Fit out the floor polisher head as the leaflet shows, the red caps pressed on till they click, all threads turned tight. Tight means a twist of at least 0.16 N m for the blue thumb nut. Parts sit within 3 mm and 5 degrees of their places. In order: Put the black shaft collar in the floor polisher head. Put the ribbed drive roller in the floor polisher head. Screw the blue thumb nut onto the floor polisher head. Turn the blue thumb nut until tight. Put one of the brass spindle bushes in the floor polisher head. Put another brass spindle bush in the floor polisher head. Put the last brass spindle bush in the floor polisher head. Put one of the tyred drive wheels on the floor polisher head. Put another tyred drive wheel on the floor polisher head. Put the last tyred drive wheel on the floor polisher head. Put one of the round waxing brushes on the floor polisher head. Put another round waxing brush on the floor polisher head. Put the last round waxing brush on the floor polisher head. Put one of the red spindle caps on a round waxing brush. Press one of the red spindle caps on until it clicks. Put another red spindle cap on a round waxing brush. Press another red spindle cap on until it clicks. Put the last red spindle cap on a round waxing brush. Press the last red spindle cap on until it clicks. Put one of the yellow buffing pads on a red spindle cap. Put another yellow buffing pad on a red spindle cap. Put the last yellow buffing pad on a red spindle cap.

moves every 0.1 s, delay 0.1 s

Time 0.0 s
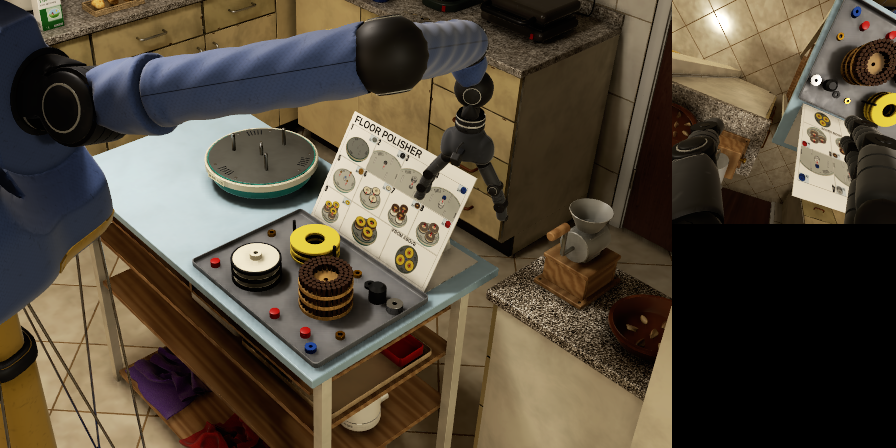C535 R569767651500600500412500548152t500408677i515590678m485590678e519641561

R498498499
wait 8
Rt500501500i500499500m500499500
R498494500t500509500i500491500m500491500
R498490500t500512500i500488500m500488500
R498484499t500511499i500489499m500489499
R498480499t500508499i500490499m500490499
R498481500t500506500i500489500m500489500
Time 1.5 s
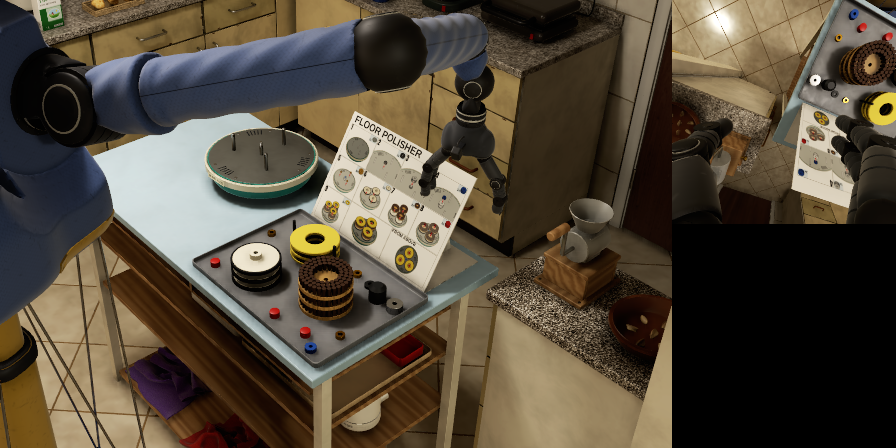C535 R569762651501600500412500548132t500421677i515576678m485576678e518640561

R498486500t500506500i500488500m500488500
R499492499500500501500t500506500i500488500m500488500
Rt500507500i500488500m500488500
Rt500508500i500488500m500488500
Rt500509500i500488500m500488500
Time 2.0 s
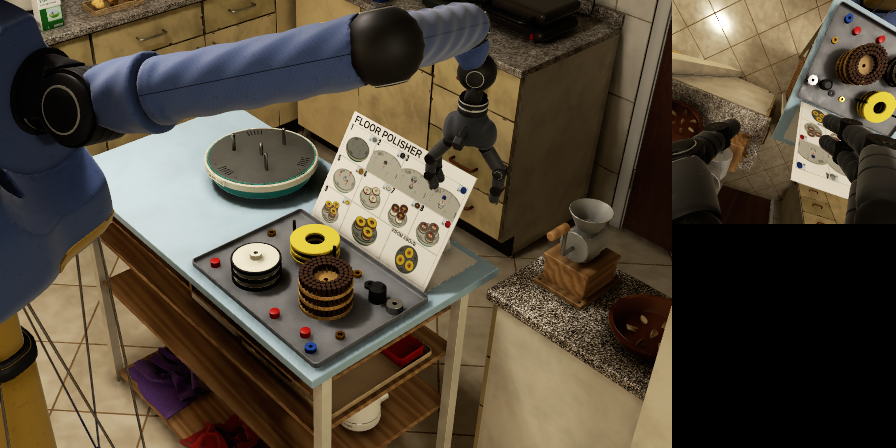C535 R569758651500600500412500548104t500432677i515558678m485558678e517637560

Rt500509500i500488497m500488497
Rt500509500i500488491m500488491
R497497500t500510500i500487484m500487484
R496496499t500510500i500488486m500488486
Rt500511494i500489491m500489491
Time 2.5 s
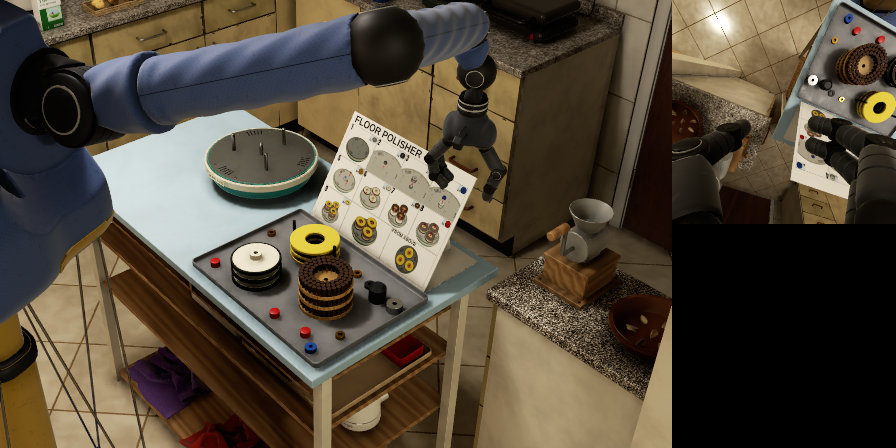C535 R569757651500600500412500548068t500446677i515537665m485537665e517637560

Rt500512488i500491497m500491497
R498498500t500512484i500496499m500496499
Rt500512488i500497500m500497500
Rt500509493i500498500m500498500
Rt500507498
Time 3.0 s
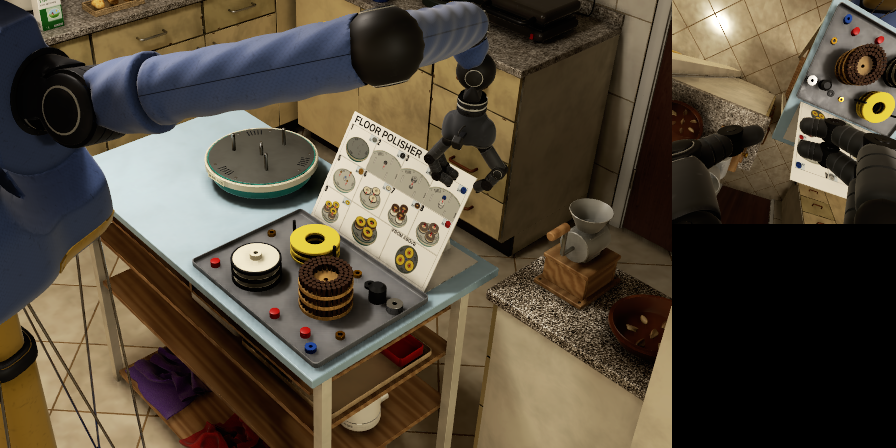C535 R569757651500600500412500548038t500466660i515527660m485527660e517637560

Rt500505500 B495502500
Rt500497502i500496499m500496499 B484508500
Rt500502500i500500501m500500501 B471514500
Ri500501500m500501500 B465516499
B469514500
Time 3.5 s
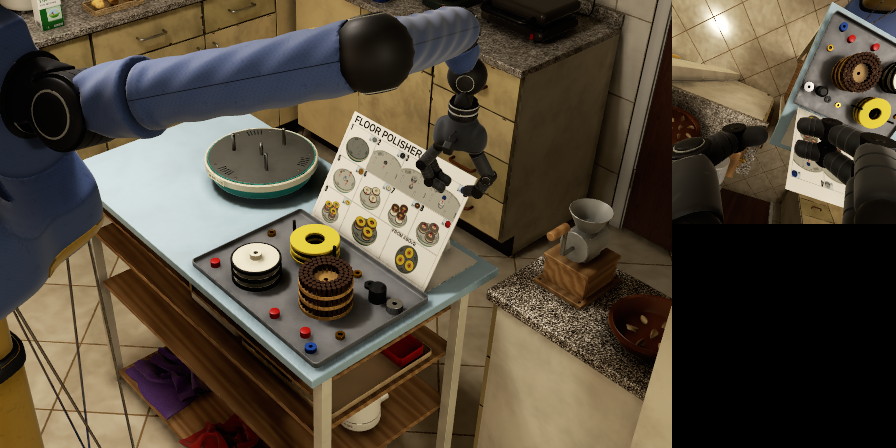C535 R562758646499600500412499548031t500471659i515524660m485524660e510637554

B480509500
hold
hold
hold
hold
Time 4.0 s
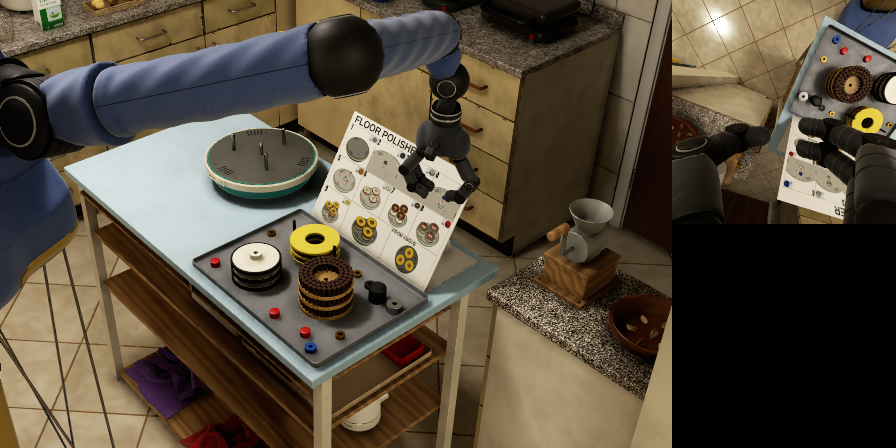C535 R556758641499600500412500548031t500473659i515526660m485526660e503637551

hold
hold
hold
hold
hold
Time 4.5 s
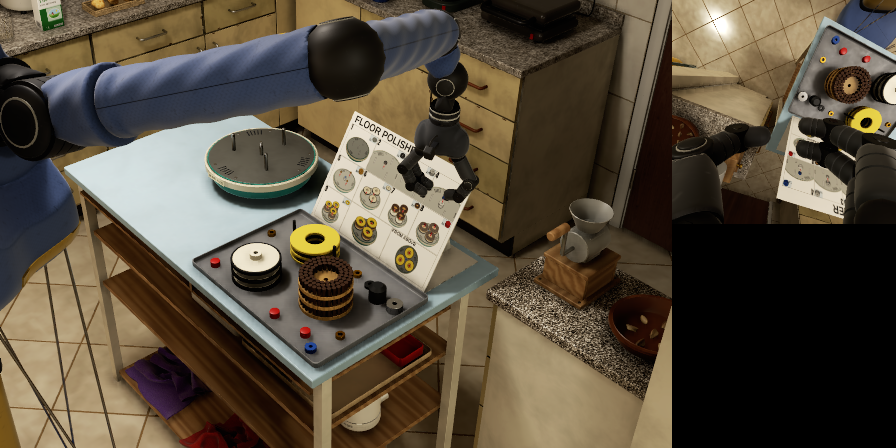C535 R554756640500600500412500548031t500473659i515526660m485526660e503637549

hold
hold
hold
R497496498
R498497498
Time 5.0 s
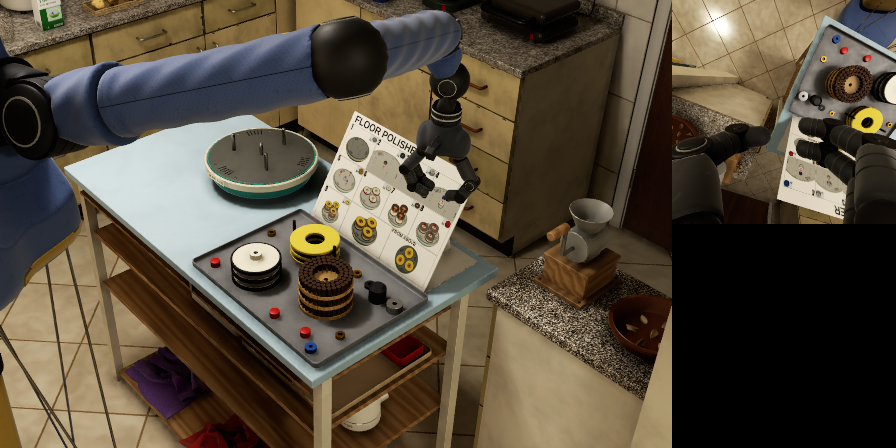C535 R555757641500600500412500548031t500473659i515526660m485526660e503637549

R499498499500501500500
R499499499
R499499498501501499500
R499498497501501499500
R499497496
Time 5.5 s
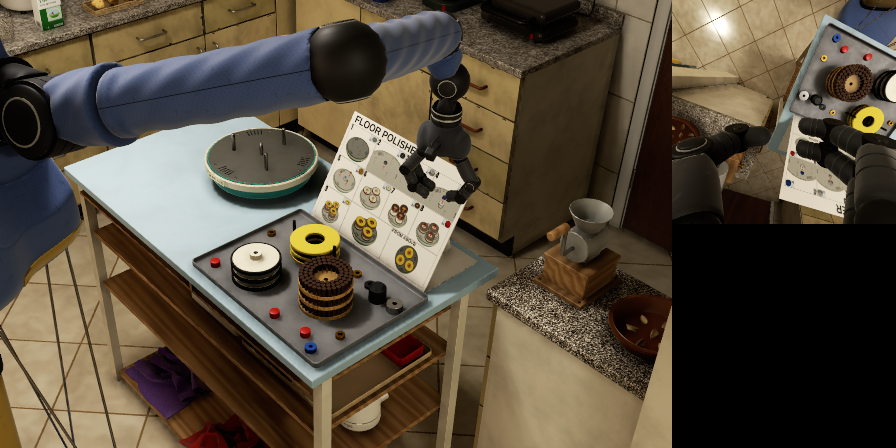C535 R555757640500600501413500549031t500473659i515526660m485526660e503638548

R499497497501502500500e500500501
R499498497
R499498496501502499500
R499498496
R499498496501502500500
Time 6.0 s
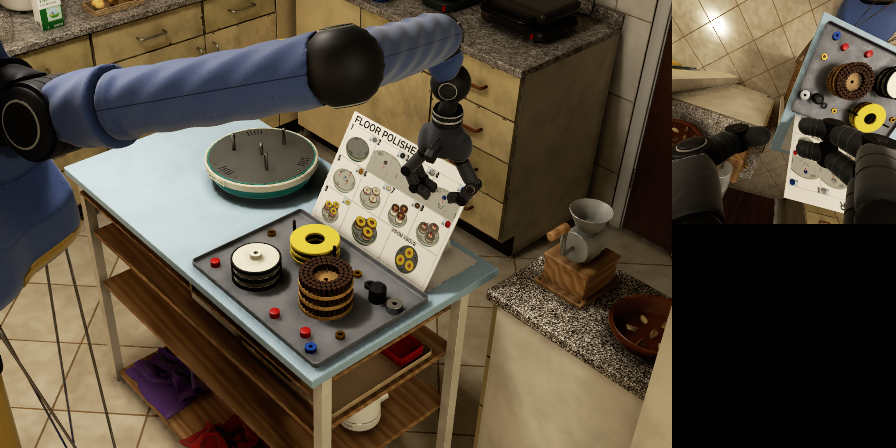C535 R556757638501600502415500552031t500473659i515526660m485526660e502638545

R499498495501503500500e500502498
R500499495
R500497496501502499500
R499498495501503499500
R499499494501503500500
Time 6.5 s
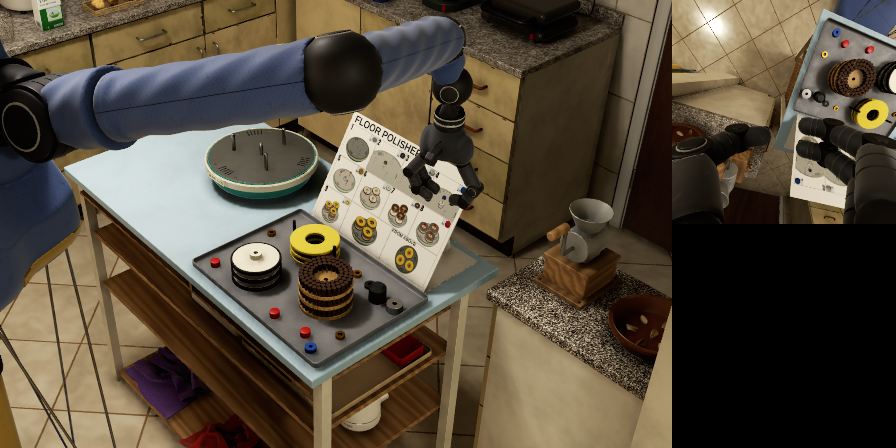C535 R557756636502600504417499556031t500473659i515526660m485526660e501639542

R500499495501503500500e500504496
R500499495502503499500e500504496
R499499495502503499500e499505493
R499499495502504500500
R499499495501504500500
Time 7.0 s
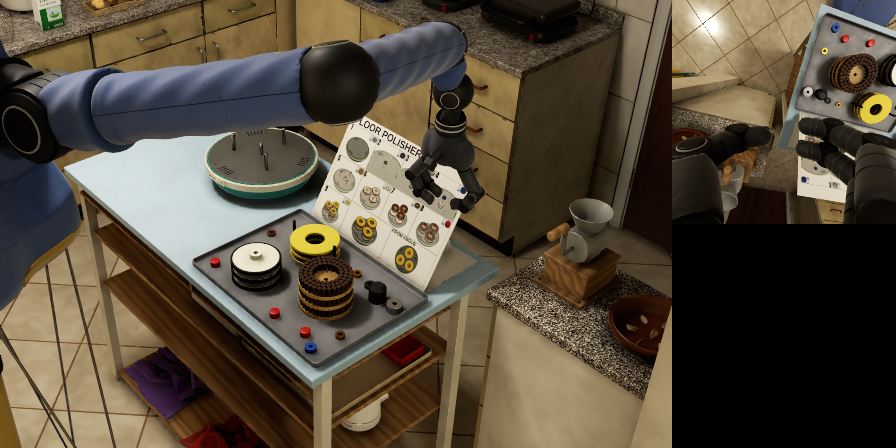C535 R558757633502600507420498560031t500473659i515526660m485526660e500641538

R499500496501503499500
R499500496502504499500
R499500496502504500500
R499500496502504500500
R498501496502504500500
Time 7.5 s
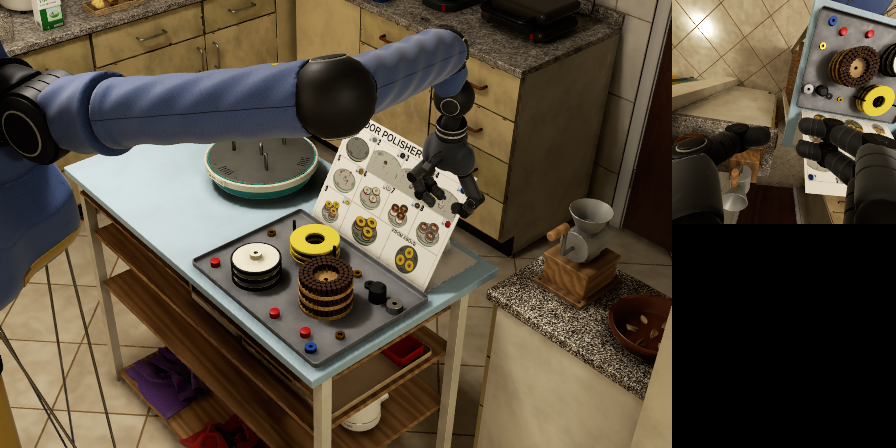C535 R558758631503599510425496566031t500473659i515526660m485526660e499644533

R498501497502504500500
R498502497502504500500
R498502498502504500500e500512492
R497501499503503500500
R497502499503504500500e500515491
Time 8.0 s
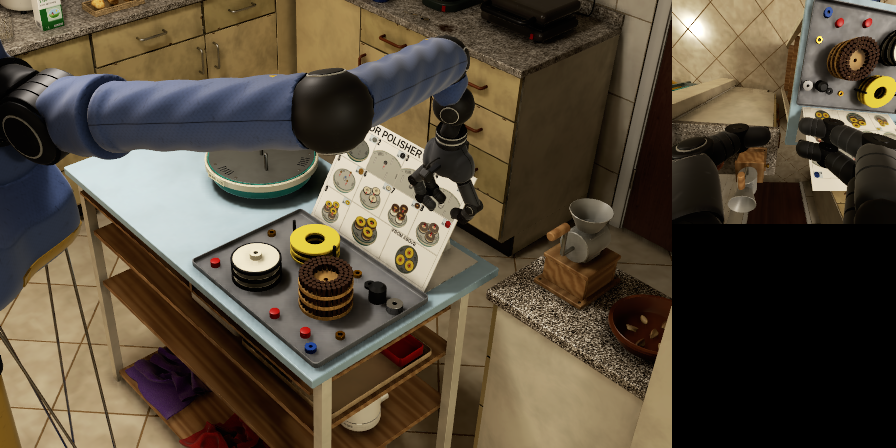C535 R558760630504599514430493571031t500473659i515526660m485526660e498648529

R497502499502504500500
R497503501502504500500e502515496
R497503501503504500500e501516494
R497503502503504501500
R496503502503504501500e501515495
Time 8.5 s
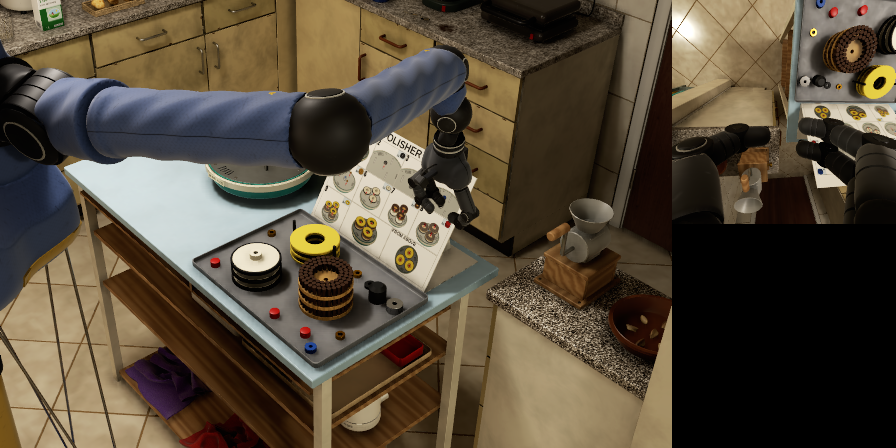C535 R558762630504598519436489576031t500473659i515526660m485526660e497653524

R496503504503504500500e501516495
R496503505503504500500e501516495
R495503505503504501500e501516495
R495503506503504501500e502515498
R495503507503503501500e502515498
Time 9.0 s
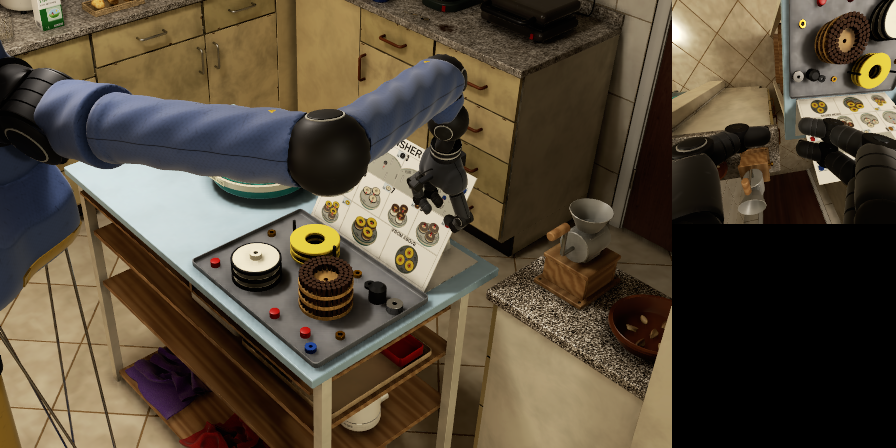C535 R556765633504597524442483580031t500473659i515526660m485526660e497660521

R495504508503503500500e502516498
R495503508503504500500e502516499
R494502509503504501500e502514500
R494503510503503501500e503514502
R494502512503503501500e503515501
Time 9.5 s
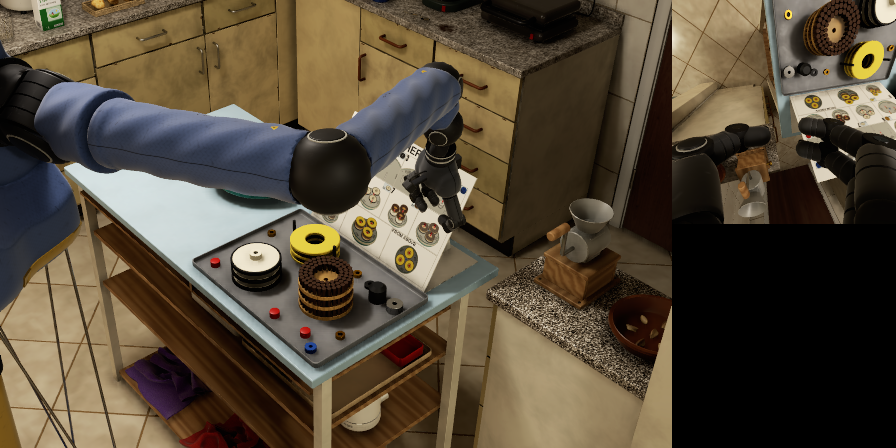C535 R554767638504596529448478582031t500473659i515526660m485526660e498666520

R494502513503503501500e503514501
R493502513503503501500e503514502
R493501513503503501500e503512503
R493500514503503501500e503512503
R493500515503503501500e503512502
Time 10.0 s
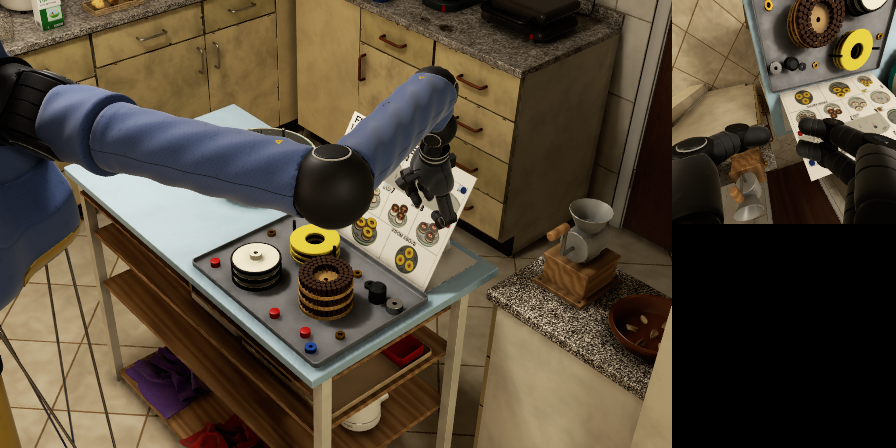C535 R552769645504594533453472584031t500473659i515526660m485526660e499673520

R493500517504503501500e503512503
R493499517503502500500e504511505
R493498517503502500500e504511506
R493497518503503501500e504509506
R492498518503503501500e505509506
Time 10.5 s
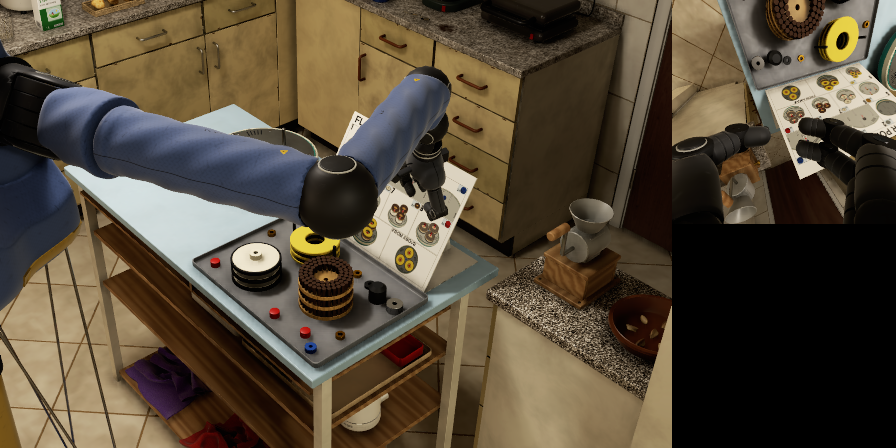C535 R549770655505592539458467584031t500473659i515526660m485526660e501679522

R491497518503502501500e504509507
R490496521503501501500e505508509
R488498523503500501500e507509511
R485499527503498501500
R481500530502497501500
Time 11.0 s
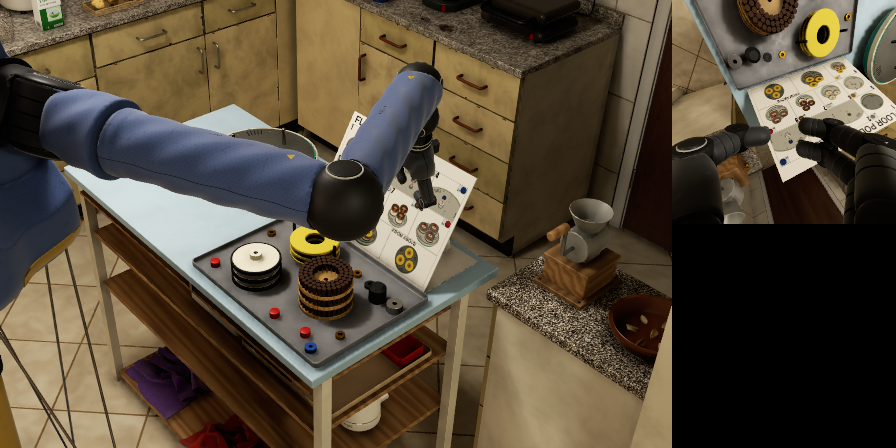C535 R544769666503590543461461584031t500473659i515526660m485526660e503684527

R478500532502496502500
R477499534502494502500
R476498535501493501500
R475497534501493501500
R475495533501494501500
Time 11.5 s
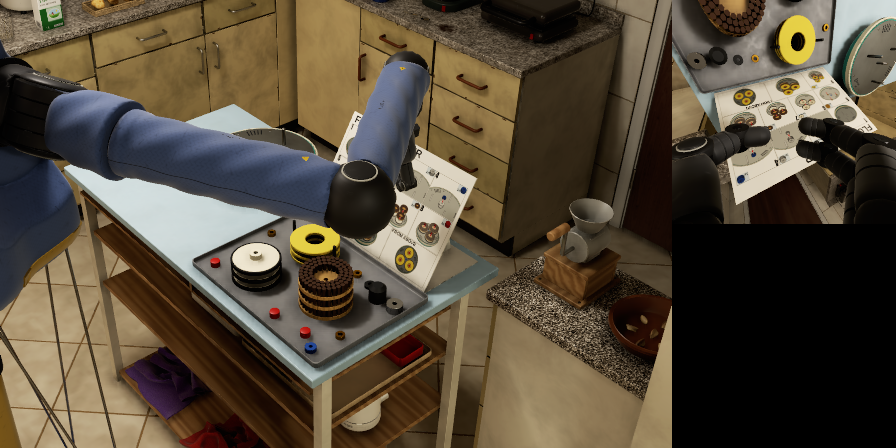C535 R532770685496589545454458578031t500473659i515526660m485526660e509692539

R475494531501494500500
R476494529500495500500e509494526
R479495523499497501500e509473522
R480494520498499502500e508470522
R478495519496500503500e507475526
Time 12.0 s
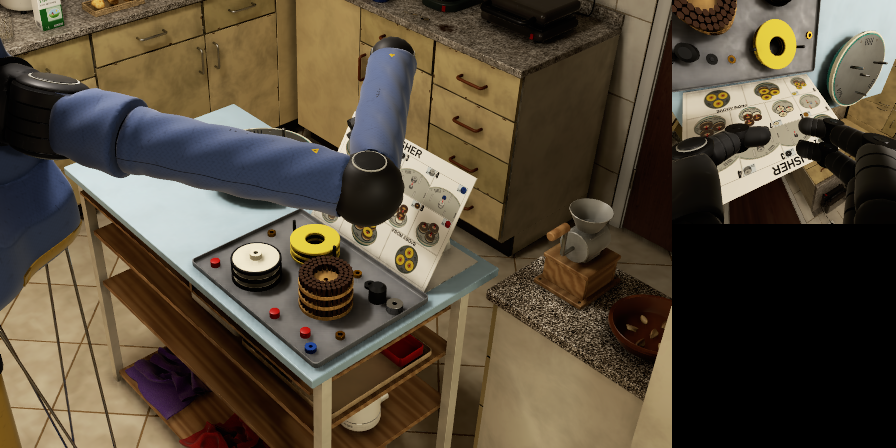C535 R523769697492589545448457574031t500473659i515526660m485526660e512695551

R479496515495503504500e508478525
R482498510493505504500
R486500503493507505500
R492498498494507504500e503487510
R494500494494507503500e502485508
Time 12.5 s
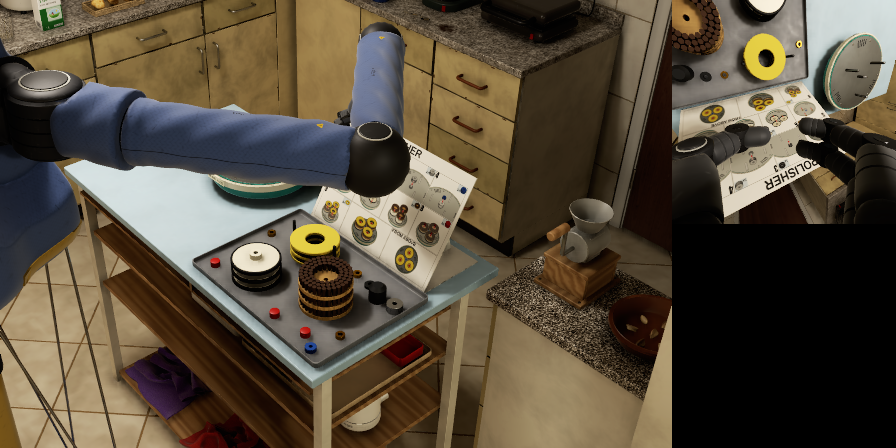C535 R516769701489592538457461582031t500473659i515526660m485526660e515687561

R495497496495507502500e502489508
R495498496495507502500e501493509
R496497496495506502500e501491509
R496497495494506502500e501488510
R497497494494507502500e501490509
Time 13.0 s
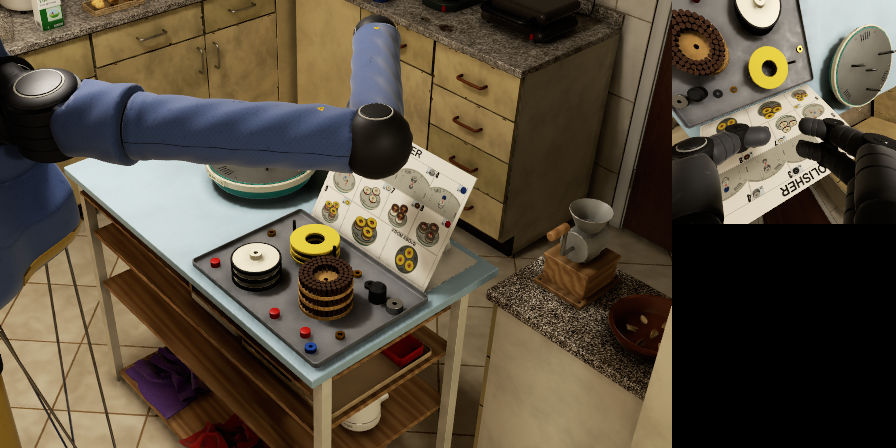C535 R514769699489595531470467590031t500473659i515526660m485526660e516681565

R498496494495507501500e501492506
R498496493495507501500e501491505
R498497493495507501500e500489508
R499496494495507501500e500489507
R500494494495506500500e500489507
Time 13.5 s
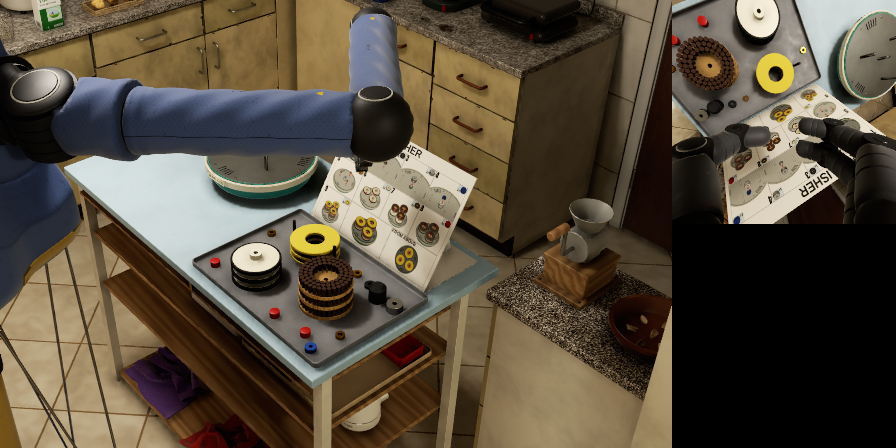C535 R514768695490597523483475595031t500473659i515526660m485526660e516675568

R501494493495506500500e500489506
R501495492496507500500e499490504
R500495492496507500500e499490504
R500494492496506499500e500493504
R501493493496506499500e500492504
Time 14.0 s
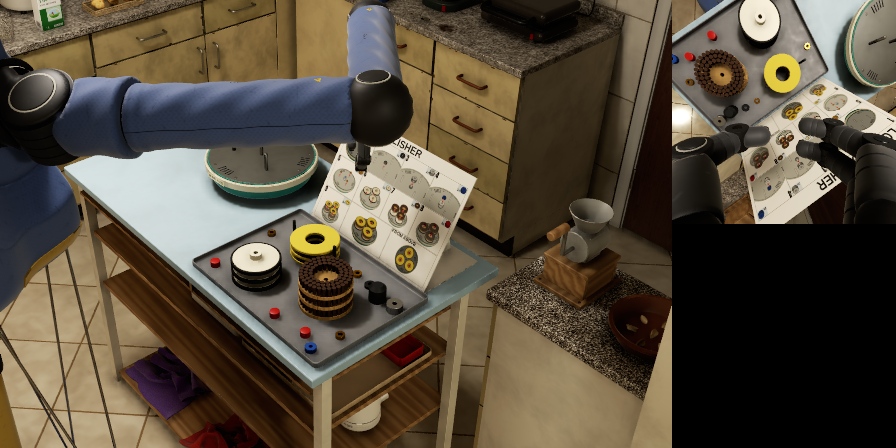C535 R515766691492598517495483598031t500473659i515526660m485526660e515669570

R501495492496506500500e499490505
R502494492496506500500e499491504
R502493492496506499500e499491504
R502494492496506499500e499490503
R501495493497506499500e499492503
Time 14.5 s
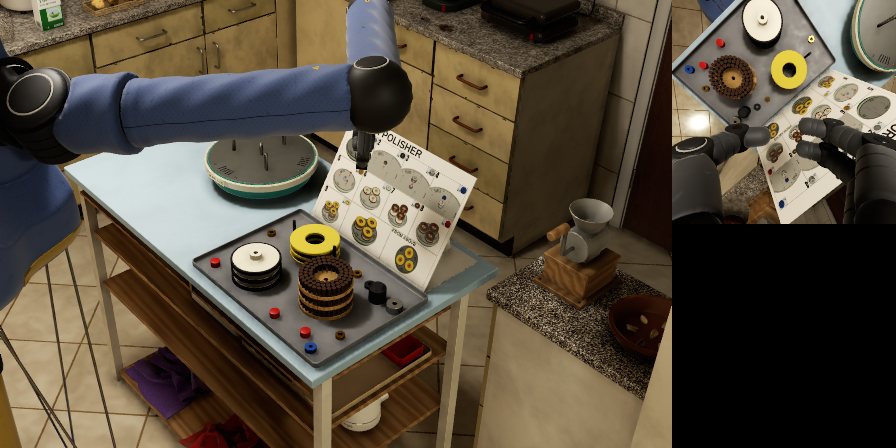C535 R517763687495599511506490599031t500473659i515526660m485526660e515663571

R501494493497505499500e499492502
R501494493497505499500e499493502
R502494493497505499500e499493502
R502494493497504499500e499494502
R501494494498504499500e499494501
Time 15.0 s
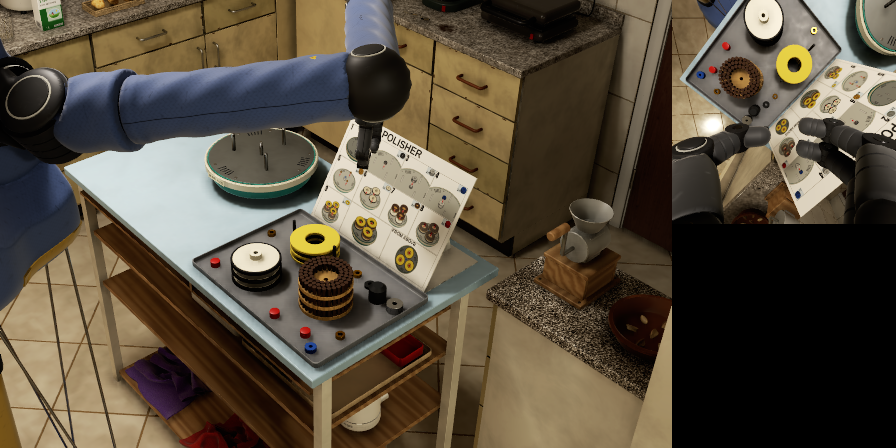C535 R519761684497600506516494599031t500473659i515526660m485526660e514659572

R501495494498504499500
R501495494498504499500
R501496494498504499500e499496502
R501495495498504499500e499494502
R500495496498503499500e499494502
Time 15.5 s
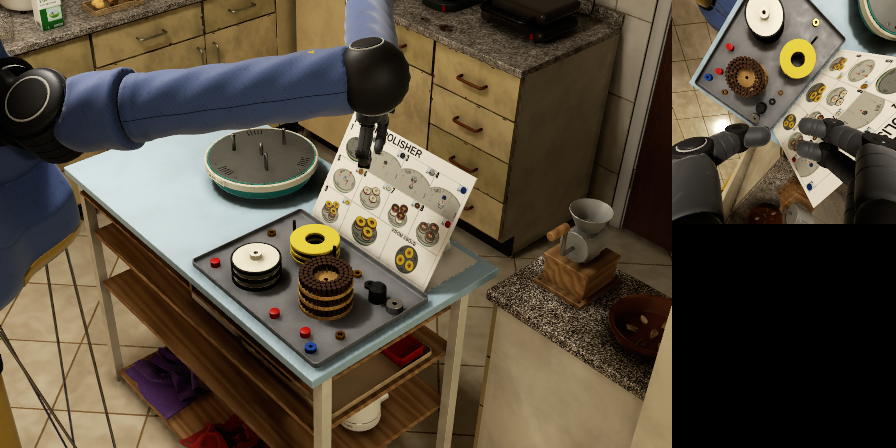C535 R520759680499600503524497597031t500473659i515526660m485526660e513656572

R500495496499502499500
R500496496499502500500
R500496496499502500500
R499497497499502499500
R499497498499502499500e500497502
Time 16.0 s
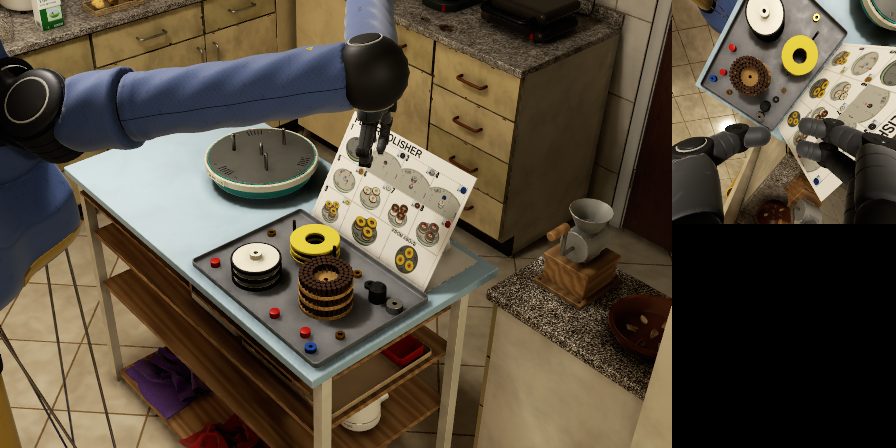C535 R521758678499600501528499596031t500473659i515526660m485526660e513654572

R499497498e499495502
Re500499501
R498498498
hold
hold
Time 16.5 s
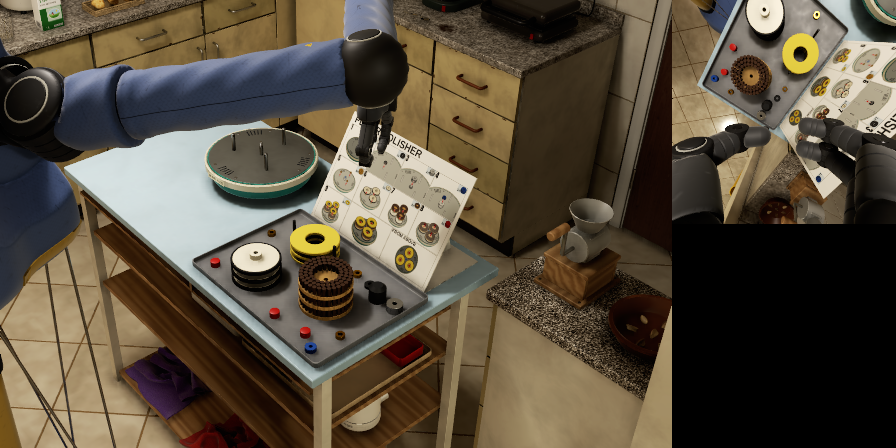C535 R521757678500600500529500596031t500473659i515526660m485526660e513652572

hold
R500495500t500497500i500503500m500503500
R501493499t500490502i500511504m500511504
R504499497500497500500t500487509i500519516m500519516
R506508495499493500500t500479517i500523517m500523517
R507515495499490500500t500473514i500525511m500525511
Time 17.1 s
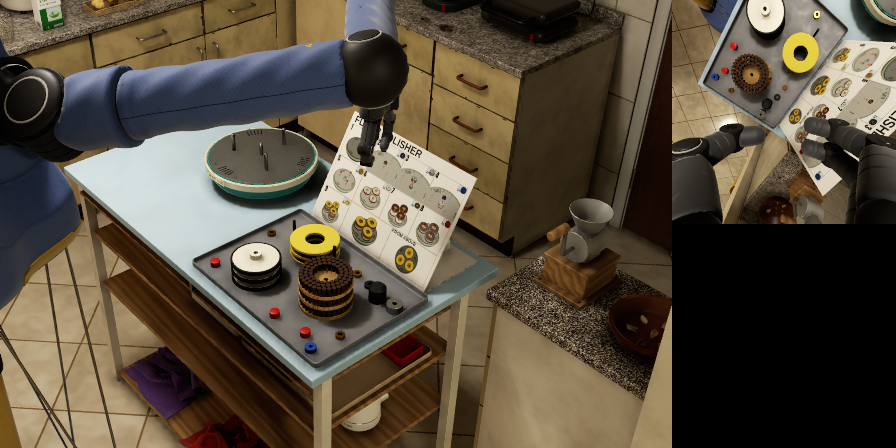C535 R523757677500600500527500596050t500464662i515537667m485537667e513653571

R508519495500488500500t500471508i500525504m500525504
R509521494500486500500t500472502i500526501m500526501e501506500
R509521494500484500500t500473500i500521500m500521500
R508521495500484499500t500481500i500515500m500515500
R508523494500484499500i500510500m500510500
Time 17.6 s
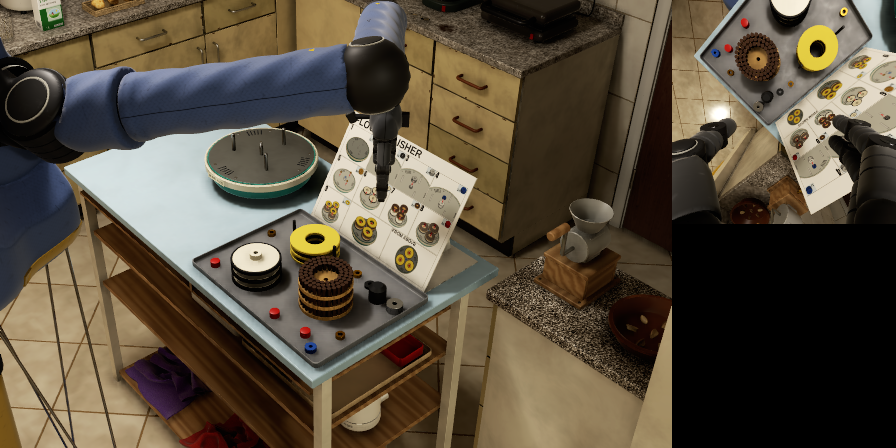C535 R528768675499600499503501600135t500420677i515577679m485577679e513656572

R509524494500484499500t500497500i500509499m500509499e503514502
R509523495500484500500t500497500e504519502
R508523495500484500500i500503500m500503500
R508523494500484499500e503517502
R508522494500484499500e503519501
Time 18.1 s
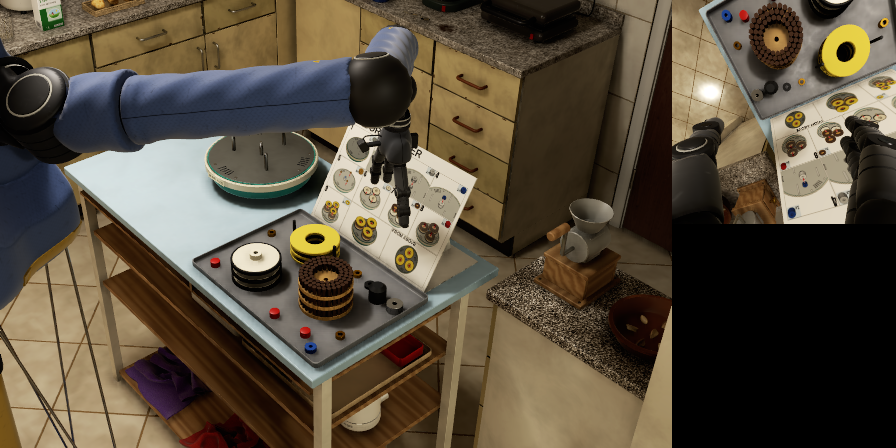C535 R534782672500600498473502596152t500408677i515591678m485591678e515662573

R508523494500485499500
R508523495500485499500e502514502
R508523495500484499500e502517502
R508523495500484499500e502516502
R508523495500484499500e502516502
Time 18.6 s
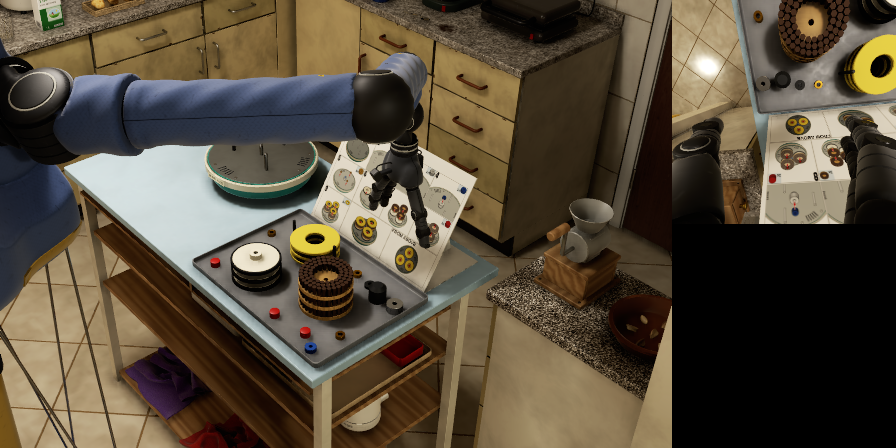C535 R540795669501600497445503584152t500408677i515591678m485591678e516670573

R508523495500484499500e502517503
R508523495500484499500
R507523495501484499500e501514503
R507523495501484499500e500517500
R507523494500484499500e501516501
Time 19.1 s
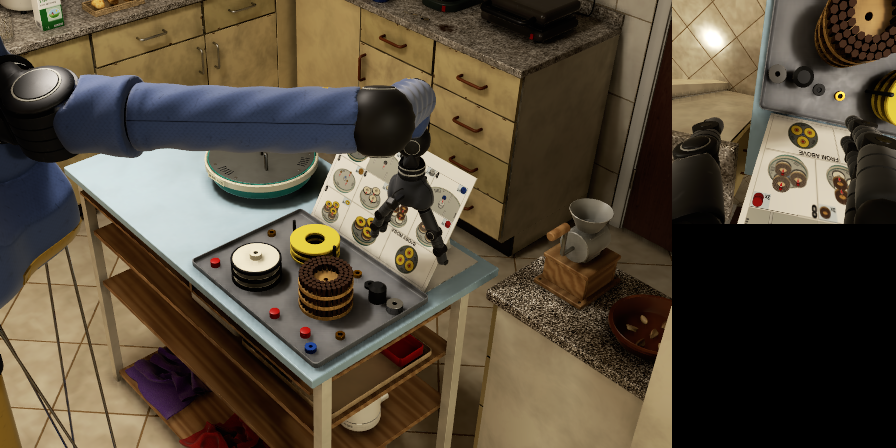C535 R545809667503600497422504563152t500408677i515591678m485591678e517678574

R508522495500485499500e501516504
R507522496500486499500
R505522496501487499500e500515503
R505518497501490499500
R504517496501493500500
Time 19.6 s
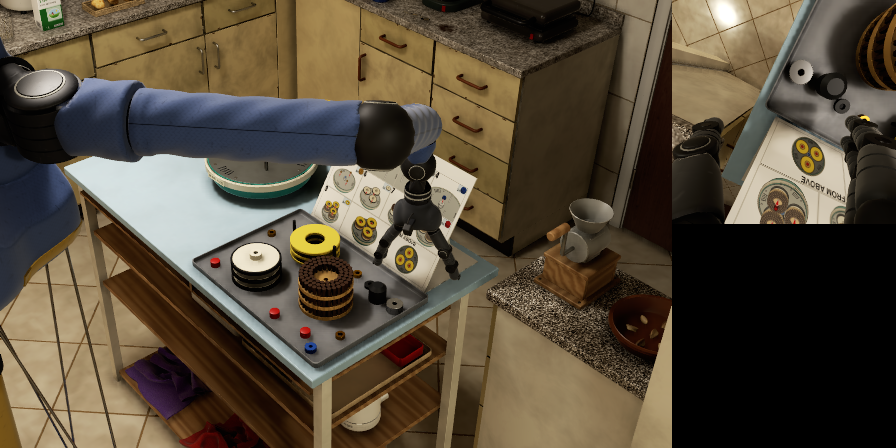C535 R550822665505600498408505539152t500408677i515591678m485591678e517685575

R503514497
R501512498
R499508499500500499500
R499504499
R499501500
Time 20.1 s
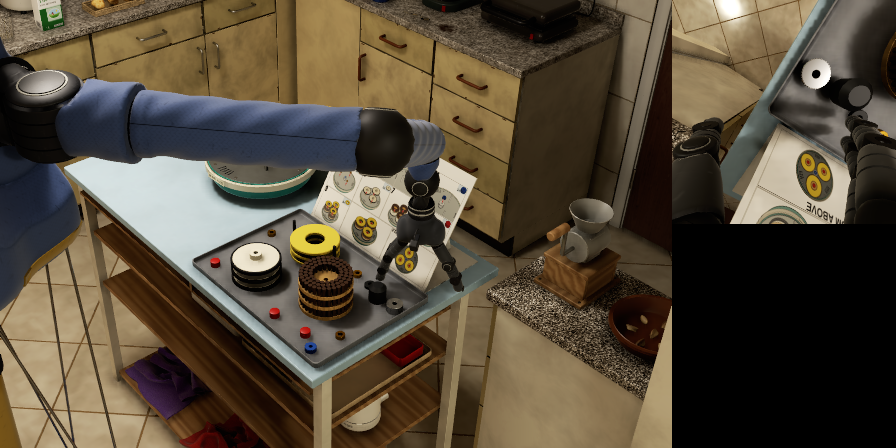C535 R552831663505600498406505533152t500408677i515591678m485591678e517688577

hold
hold
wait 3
Rt500496497i500504498m500504498
Rt500487491i500514492m500514492
Rt500477484i500522486m500522486
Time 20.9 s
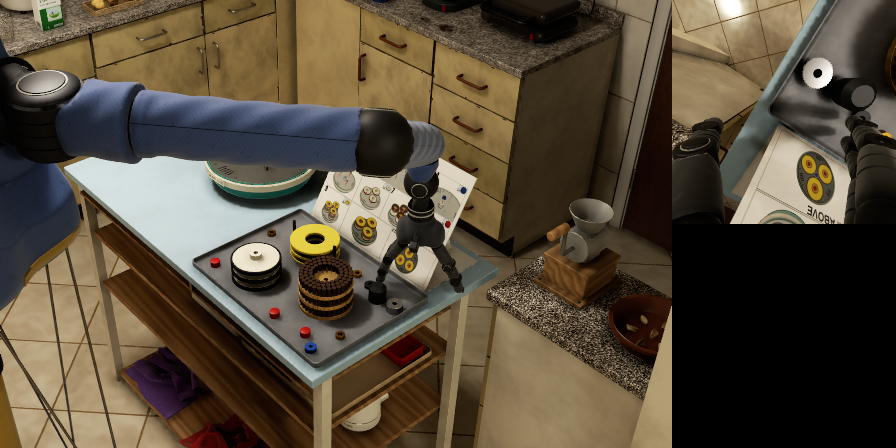C535 R552831663505600498406505533152t500407676i515591678m485592678e517688577

Rt500477483i500523485m500523485
Rt500485488i500515489m500515489
Rt500494494
Rt500499498
hold
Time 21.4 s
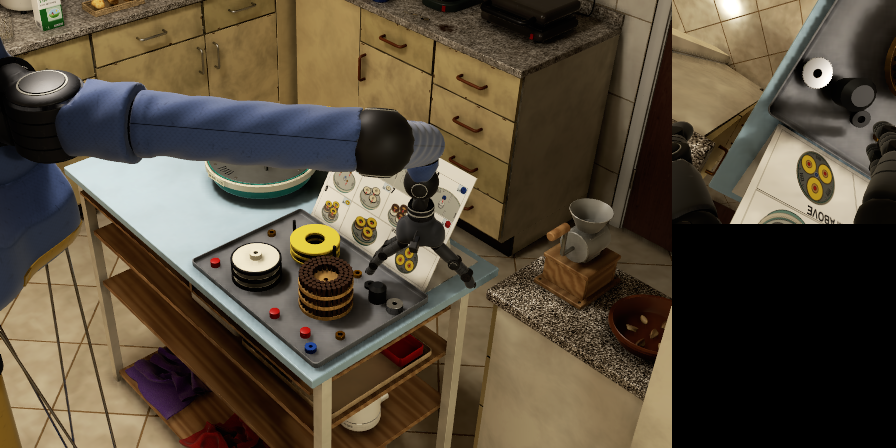C535 R552831663505600498406505533152t500381657i515617661m485617661e517688577

R498499499
R499506500
R500513500
R500514500
R499512500
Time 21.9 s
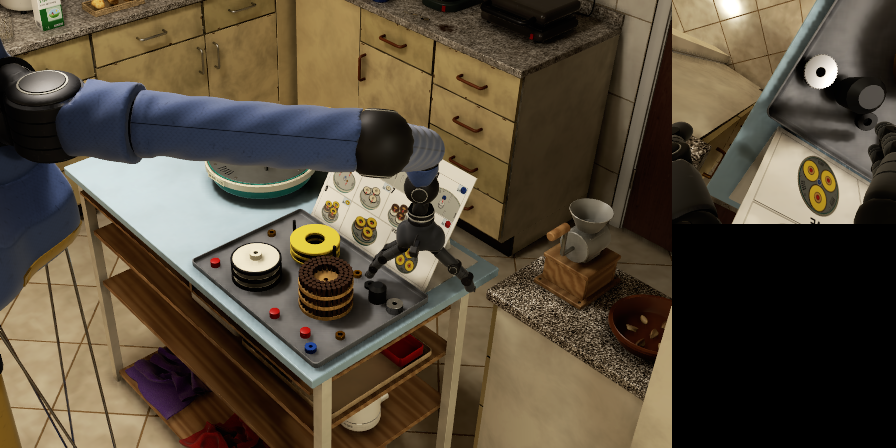C535 R552836664505600498406505533152t500381657i515618660m485618660e517690579

R498509500
R498508499
R498504499
R499501500
R503500499
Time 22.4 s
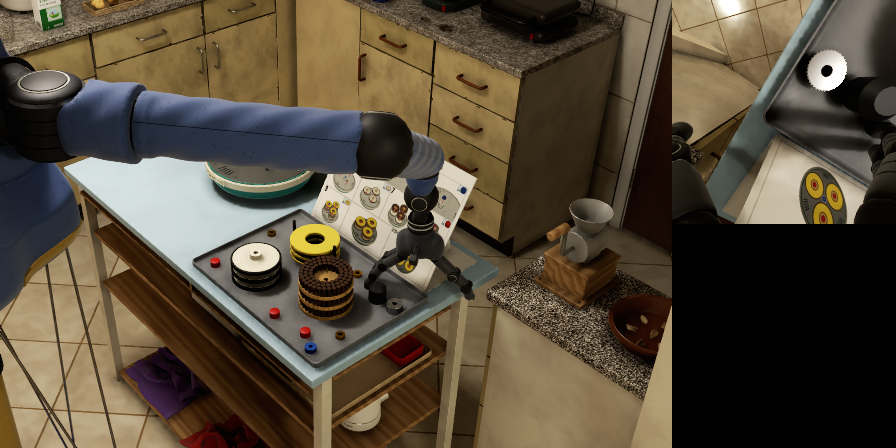C535 R552840664505600498406505533152t500381657i515619660m485618660e517692581

R507500498e500500506
R510500497
R513499496500500499500
R514499495
R513498496i500498501
